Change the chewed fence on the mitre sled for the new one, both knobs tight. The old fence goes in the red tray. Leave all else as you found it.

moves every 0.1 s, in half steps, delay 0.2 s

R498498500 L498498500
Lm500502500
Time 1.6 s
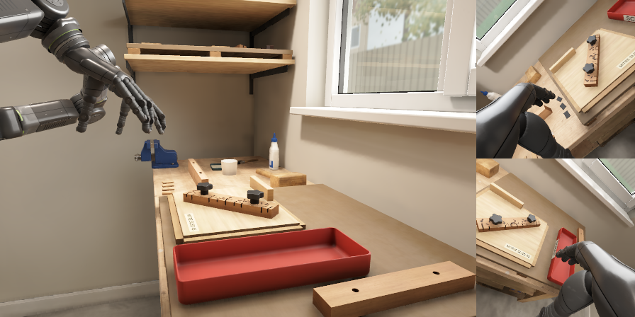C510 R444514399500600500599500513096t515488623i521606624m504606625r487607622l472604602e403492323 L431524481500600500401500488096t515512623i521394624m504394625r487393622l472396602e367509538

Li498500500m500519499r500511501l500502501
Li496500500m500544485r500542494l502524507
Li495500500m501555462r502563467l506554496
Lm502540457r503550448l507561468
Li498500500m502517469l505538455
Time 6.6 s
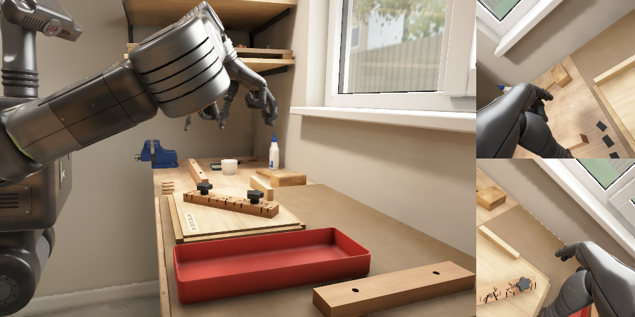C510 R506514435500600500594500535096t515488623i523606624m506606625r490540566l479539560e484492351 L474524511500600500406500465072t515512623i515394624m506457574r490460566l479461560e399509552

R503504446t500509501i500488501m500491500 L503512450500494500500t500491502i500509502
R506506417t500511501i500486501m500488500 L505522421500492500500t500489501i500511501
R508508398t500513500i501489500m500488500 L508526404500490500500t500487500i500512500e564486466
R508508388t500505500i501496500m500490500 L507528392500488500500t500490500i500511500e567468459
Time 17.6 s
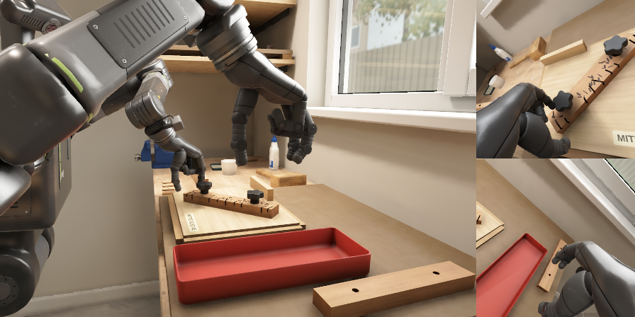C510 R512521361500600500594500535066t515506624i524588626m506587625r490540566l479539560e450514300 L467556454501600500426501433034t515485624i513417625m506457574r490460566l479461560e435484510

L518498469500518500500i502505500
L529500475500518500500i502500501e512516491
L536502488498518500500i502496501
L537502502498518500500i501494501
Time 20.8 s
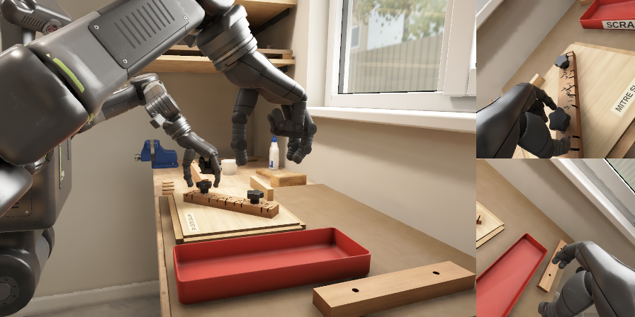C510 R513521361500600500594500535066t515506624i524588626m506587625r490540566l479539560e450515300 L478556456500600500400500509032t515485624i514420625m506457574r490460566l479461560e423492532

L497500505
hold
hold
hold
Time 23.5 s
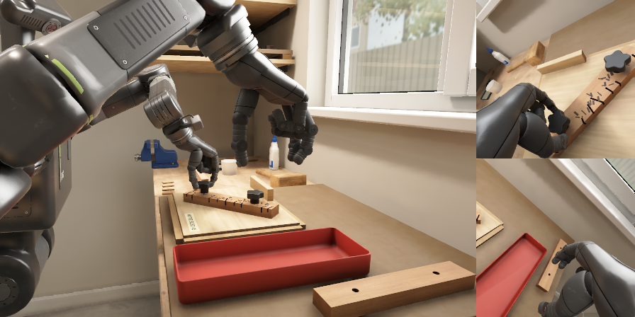C510 R512521361500600500594500535066t515506624i524588626m506587625r490540566l479539560e450514300 L479556457500600500446500416022t514479624i516429625m507457565r491460558l479459553e438487507

L498496500500384500500e530526442
L496498501500388500500
L495500503500408502500r500498499e507488447
L496498501502426502500e477420413
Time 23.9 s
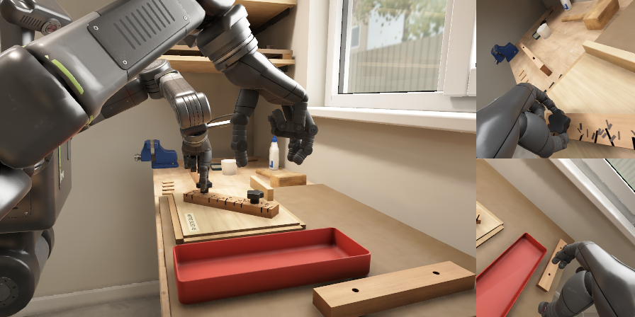C510 R513521361500600500594500535066t515506624i524588626m506587625r490540566l479539560e450515301 L478557457499600500530500405022t516479624i516429625m507456563r490459556l478458551e444490495

L496498501502436498500e465408397
L498496500500446498500e470440417
L498490502498470498500
L498488502
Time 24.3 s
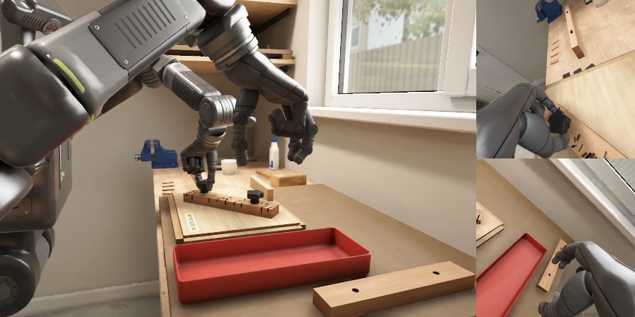C510 R512521361500600500594500535066t515506624i524588626m506587625r490540566l479539560e450514300 L478556457500600501566501425022t516480624i516429625m507456563r490457556l478458551e439476478

hold
L498496502500500500500
hold
hold
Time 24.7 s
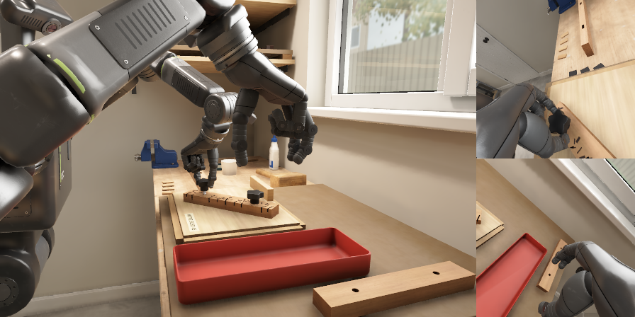C510 R512521362500600500594500535066t515506624i524588626m506587625r490540566l479539560e450514301 L479555457500600501568500426022t516480624i515429625m507456563r490457556l478458551e438475477

hold
hold
L497498503t499485497m500499500
hold
hold
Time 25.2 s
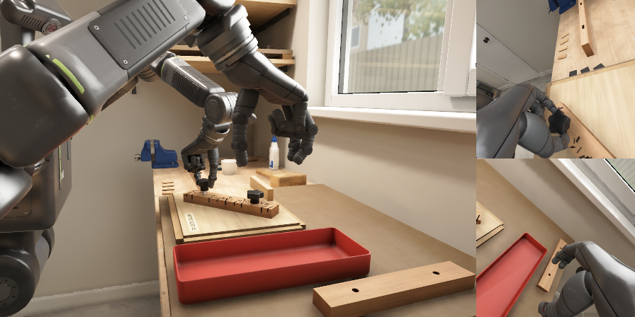C510 R512521361500600500594500535066t515506624i524588626m506587625r490540566l479539560e450514301 L479555457500600501568501426022t516480624i515429625m507455563r490457556l478458551e438475477

L497480503500506500500
L499462506500514500500e494492518
L506460517500530500500e496498538
L513476530500546500500e503510551
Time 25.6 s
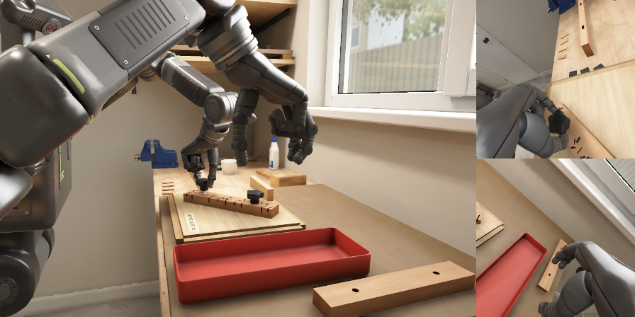C510 R513521361500600500594500535066t515506624i524588626m506587625r490540566l479539560e450514301 L479551457500600501564501423023t514479624i515429625m507455563r490457556l478458551e437473478

L519488539500554500500e503516559
L521496540500556500500e503522563
L521498540500556500500e501522561
L521502540500556500500e493510553
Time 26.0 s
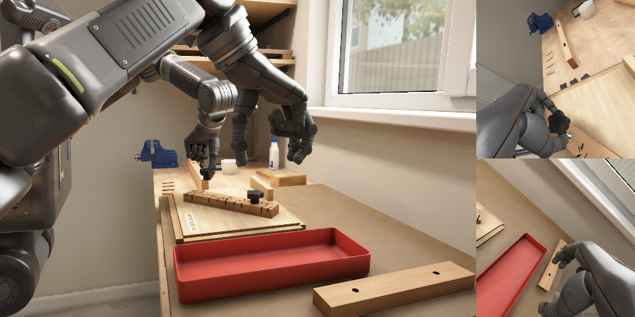C510 R512521361500600500594500535066t515506624i524588626m506587625r490540566l479539560e450514301 L482548463500600500539500408023t514479624i515429625m507455563r490457556l478458551e437476491

L519510539500556498500t502485497e487502546
L515520533500556498500
L509532523500556500500e491514545
L505538513500556500500
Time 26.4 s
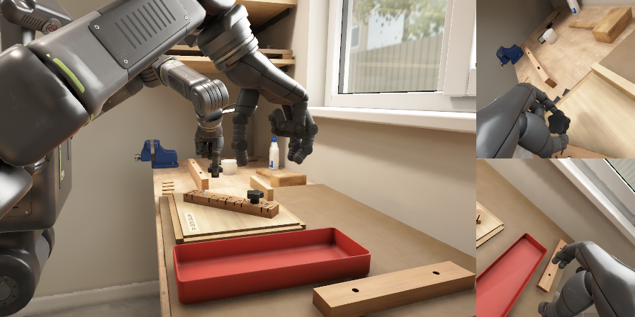C510 R512521361500600500594500535066t515506624i524588626m506587625r490540566l479539560e450514300 L487551471500600500495500400023t515479624i515429625m507455563r490457556l478458551e435478501

L501542506500556498500
L499542504500552498500
L496538501500534500500
L496530501500516500500
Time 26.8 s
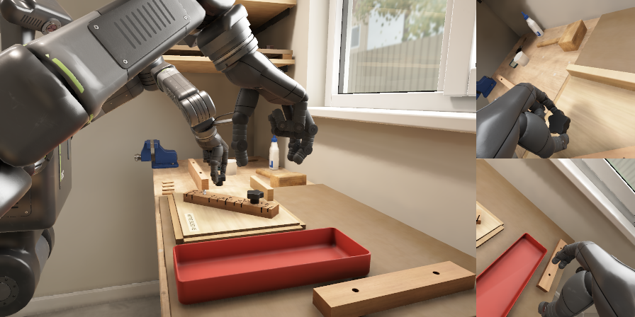C510 R512521361500600500594500535066t515506624i524588626m506587625r490540566l479539560e450514300 L488559473500600500458500409023t515479624i515429625m507455563r490457556l478458551e434481509

L498516502
L498506502
hold
hold
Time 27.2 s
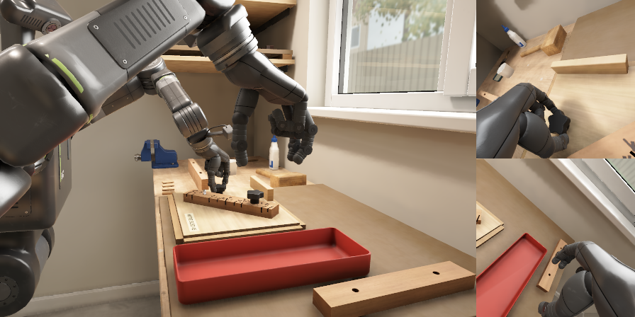C510 R513521361500600500594500535066t515506624i524588626m506587625r490540566l479539560e450514300 L487564473500600500451500413023t515479624i515429625m507455563r490457556l478458551e434483511

Lt501489498i501510498
L498496500t500496500i500503500
Lt500501500i500499500
L498494500t500501500i500499500
L498494502t500502500i500499500
